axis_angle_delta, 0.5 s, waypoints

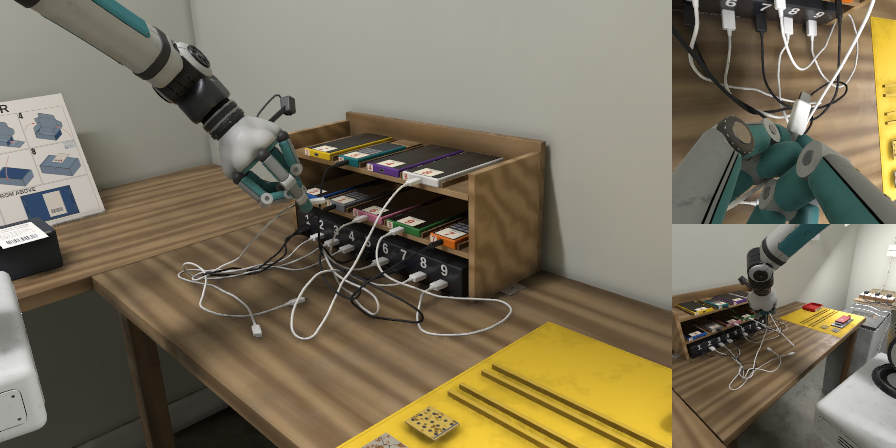R 564 49 157, 49 -38 -78, -68 -73 -7, 6, tips 0 -6 144, -21 7 91, 7 10 148, 15 3 115, 9 -8 116. Base. Camera 165 -793 459, 45 83 -34, 86 -50 -7

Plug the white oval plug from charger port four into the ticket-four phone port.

position: 5.7 0.7 3.4; rotation: -0.06 -0.08 1.00 24.9; gripper: 0.0; thumb: 0.0 0.3 -0.2; index: 0.1 0.0 0.2; middle: -0.2 -0.4 -0.2; ring: -0.1 -0.4 -0.4; little: 0.2 0.4 -0.4
